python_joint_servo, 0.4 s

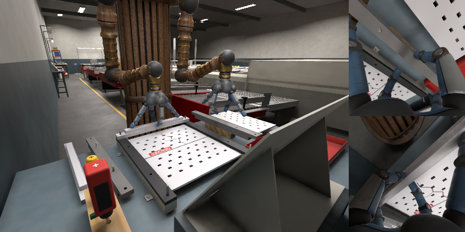R joints -9 -20 -17 122 -6 -103 13, 341 -78 86, 1 -1 -100, 98 18 1, 18, tips 0 -19 178, 141 0 162, 0 18 179, -139 0 164. L joints 17 -11 -9 123 -2 -112 -88, 434 282 138, 0 0 -100, -19 98 0, 53, tips 0 37 179, 144 0 160, 0 -36 179, -144 0 159. Torso joints 573. Base. Camera 1144 -321 420, -86 38 -33, 40 92 0
right.servo_j([-0.160, -0.351, -0.299, 2.135, -0.113, -1.791, 0.233])
right.gripper.move(0.018)
right.move_thumb(0.000, -0.019, 0.178)
right.move_index(0.141, 0.000, 0.162)
right.move_middle(0.000, 0.018, 0.179)
right.move_ring(-0.139, 0.000, 0.164)
left.servo_j([0.300, -0.189, -0.157, 2.145, -0.027, -1.959, -1.538])
left.gripper.move(0.053)
left.move_thumb(0.000, 0.037, 0.179)
left.move_index(0.144, 0.000, 0.160)
left.move_middle(0.000, -0.036, 0.179)
left.move_ring(-0.144, 0.000, 0.159)
torso.move(0.573)
base.move(0.000, 0.000, 0.000)

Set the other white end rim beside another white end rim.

right.servo_j([-0.160, -0.343, -0.304, 2.181, -0.110, -1.845, 0.234])
right.gripper.move(0.003)
right.move_thumb(0.000, 0.004, 0.164)
right.move_index(0.133, 0.000, 0.168)
right.move_middle(0.000, -0.015, 0.156)
right.move_ring(-0.130, 0.000, 0.171)
left.move_index(0.146, 0.000, 0.157)
left.move_middle(0.000, -0.037, 0.179)
left.move_ring(-0.146, 0.000, 0.157)
